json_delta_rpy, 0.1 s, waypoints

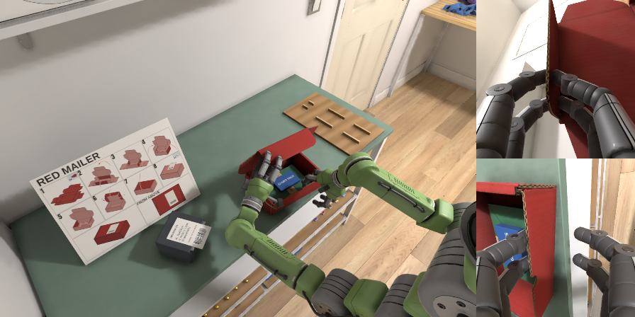R 489 -69 852, 46 -3 -89, -89 5 -46, 46, tips 18 -32 147, 18 30 147, -18 30 146, -18 -34 147. L 606 39 1001, 42 -85 30, 53 -4 -85, 0, tips 18 0 145, 18 -12 145, -18 -5 145, -18 8 145. Base. Camera 161 537 1703, 53 -43 -73, -63 -77 0

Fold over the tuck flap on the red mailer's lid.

{"right": {"position": {"x": -0.9, "y": -0.3, "z": -0.7}, "rotation": {"roll": 0.1, "pitch": 0.0, "yaw": -0.2}, "grip": 0.33, "thumb": {"thumb_x": 0.0, "thumb_y": 5.0, "thumb_z": -1.2}, "index": {"index_x": 0.0, "index_y": 0.2, "index_z": 0.1}, "middle": {"middle_x": 0.0, "middle_y": 0.2, "middle_z": 0.1}, "ring": {"ring_x": 0.0, "ring_y": 5.7, "ring_z": -1.0}}, "left": {"position": {"x": 1.5, "y": 1.0, "z": -3.1}, "rotation": {"roll": -0.2, "pitch": 0.1, "yaw": 1.0}, "thumb": {"thumb_x": -0.5, "thumb_y": -24.0, "thumb_z": -16.9}, "index": {"index_x": 1.0, "index_y": 38.8, "index_z": -26.8}, "middle": {"middle_x": 1.0, "middle_y": 34.8, "middle_z": -25.6}, "ring": {"ring_x": 1.0, "ring_y": -35.1, "ring_z": -24.3}}, "base": {"forward": 0.2, "left": -0.4, "turn_left": 0.0}}
